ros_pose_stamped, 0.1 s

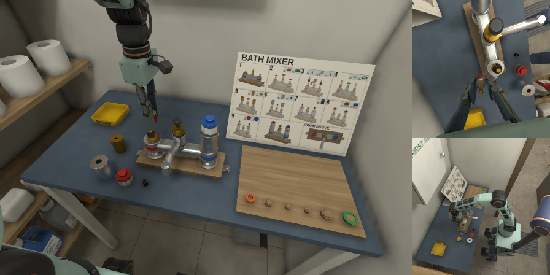R 499 35 147, -2 -1 -100, -100 2 1, 25. Base. Camera 62 -217 528, 69 12 -71, 19 -98 2
pose: {position: {x: 0.4992, y: 0.0351, z: 0.1468}, orientation: {x: 0.701, y: -0.713, z: -0.003, w: 0.007}}
gripper: {position: 0.0249}
base: {forward: 0.0000, left: 0.0000, turn_left: 0.000}

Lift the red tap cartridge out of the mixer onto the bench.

pose: {position: {x: 0.5351, y: 0.0443, z: 0.1108}, orientation: {x: 0.701, y: -0.713, z: 0.000, w: 0.003}}
gripper: {position: 0.0001}
base: {forward: -0.0001, left: -0.0001, turn_left: 0.000}
